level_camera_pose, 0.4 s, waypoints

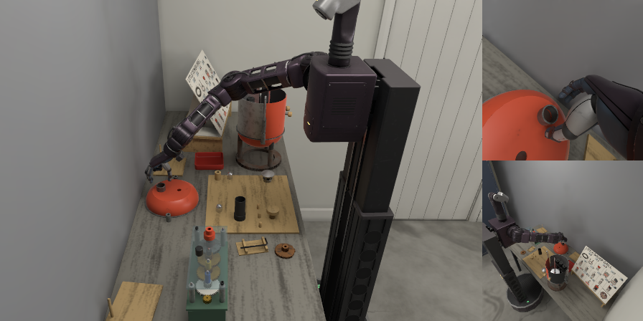R -278 884 1291, 4 100 0, -100 4 -4, 54, tips 12 6 105, 20 73 106, 5 73 105, -8 34 55, -18 33 50. Base. Camera 983, 1 52 85, 100 -3 0
R430721573504600500400504496054t500500500i500500500m500500500r500500500l500500500 B500500500

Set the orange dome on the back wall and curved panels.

R430730572504600500400504496054
